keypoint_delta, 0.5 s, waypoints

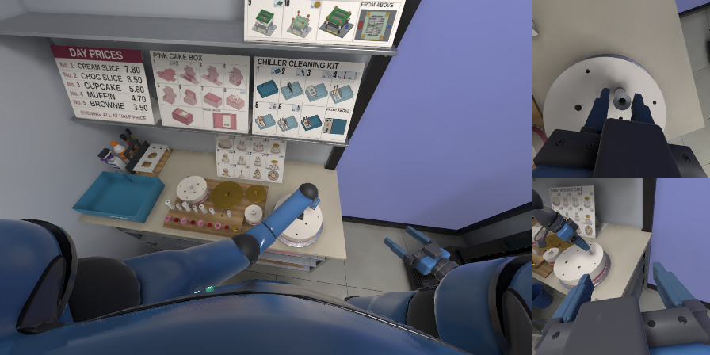R 483 649 198, -36 41 84, 92 0 40, 94. L 209 800 408, 21 94 27, 80 -1 -61, 36. Base. Camera 940, 0 82 58, 100 0 0

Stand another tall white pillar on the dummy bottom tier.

R500500500 L495461500 B500500500
